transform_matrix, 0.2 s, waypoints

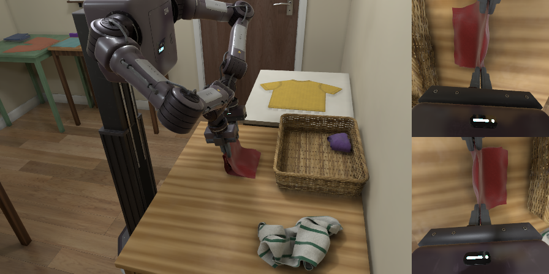R 341 -27 82, 18 13 -98, 98 0 18, 3. L 341 98 82, 17 -13 -98, -98 0 -17, 3. Base. Camera 620 -1000 820, -29 79 -54, 95 30 -8
right matrix: -0.025 0.984 0.176 0.341 0.992 0.003 0.128 -0.027 0.126 0.178 -0.976 0.082; gripper: 0.003
left matrix: -0.018 -0.985 0.174 0.341 -0.991 -0.005 -0.133 0.098 0.131 -0.175 -0.976 0.082; gripper: 0.003
base: 0.000 0.000 0.000

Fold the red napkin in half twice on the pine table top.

right matrix: -0.036 0.967 0.251 0.315 0.991 0.001 0.135 -0.027 0.131 0.254 -0.958 0.058; gripper: 0.006
left matrix: -0.029 -0.968 0.251 0.316 -0.991 -0.005 -0.134 0.098 0.131 -0.252 -0.959 0.058; gripper: 0.001
